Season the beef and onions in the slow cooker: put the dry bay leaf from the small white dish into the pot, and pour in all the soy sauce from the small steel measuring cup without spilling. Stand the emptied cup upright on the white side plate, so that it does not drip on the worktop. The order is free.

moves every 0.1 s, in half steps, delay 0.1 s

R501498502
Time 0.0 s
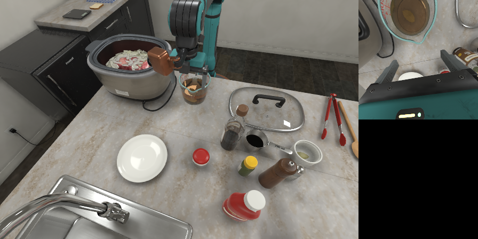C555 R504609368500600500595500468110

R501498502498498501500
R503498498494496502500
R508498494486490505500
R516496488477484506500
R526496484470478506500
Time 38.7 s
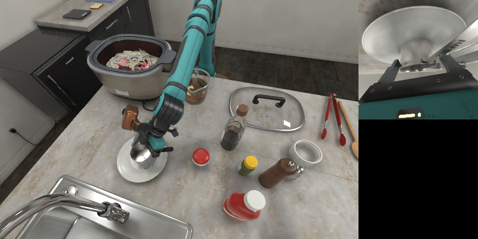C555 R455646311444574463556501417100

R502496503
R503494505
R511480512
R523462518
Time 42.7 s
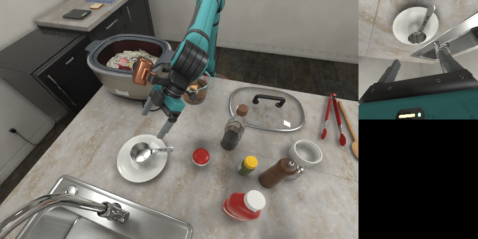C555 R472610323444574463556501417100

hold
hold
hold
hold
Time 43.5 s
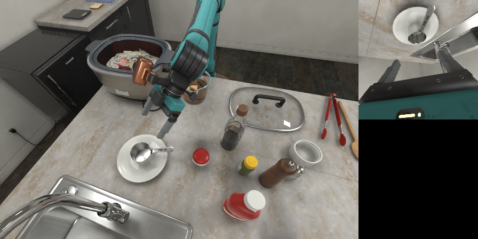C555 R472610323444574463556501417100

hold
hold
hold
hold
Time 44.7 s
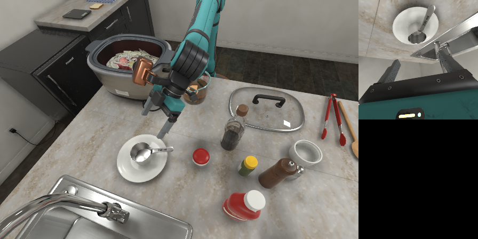C555 R472610323444574463556501417100

hold
hold
hold
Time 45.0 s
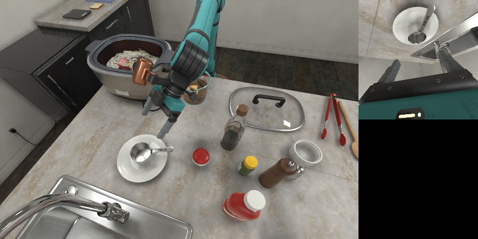C555 R472610323444574463556501417100

hold
hold
hold
hold
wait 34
done
